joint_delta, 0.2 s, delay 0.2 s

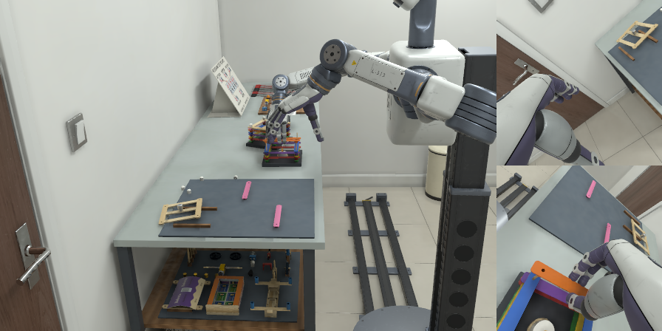R joints 70 64 -83 83 120 -70 -83, 513 -336 114, 1 0 -100, -2 100 0, 15, tips 15 32 125, 24 61 126, 6 62 125, -10 41 62, -21 39 57. L joints 66 106 -40 133 94 -73 33, 374 388 368, 0 0 -100, -100 0 0, 96, tips 15 12 123, 21 -106 124, 4 -106 125, -13 -107 122, -28 -104 102. Torso joints 748. Base. Camera 236 1556 761, 20 -91 -37, -98 -20 -6

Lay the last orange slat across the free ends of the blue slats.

R487494500491499509489485t501505499i500497500m500497499r500500500l501500500 B500500500
